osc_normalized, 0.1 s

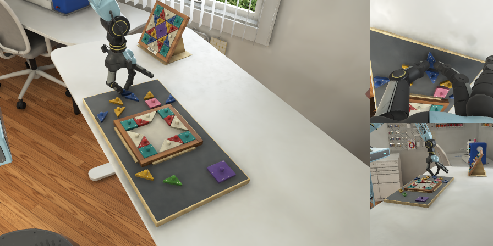R 603 292 56, 7 3 -100, 96 28 7, 9, tips 0 -17 176, 30 124 157, 0 15 178, -30 125 157. Base. Camera 229 -751 822, 42 63 -65, 87 -49 8

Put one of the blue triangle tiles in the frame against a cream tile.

[0.000, 0.000, 0.000, 0.000, 0.000, 0.000, 1.00, 0.000, 0.017, -0.011, 0.000, -0.016, 0.014, 0.000, -0.022, -0.010, 0.000, -0.008, 0.011, 0.000, 0.000, 0.000]
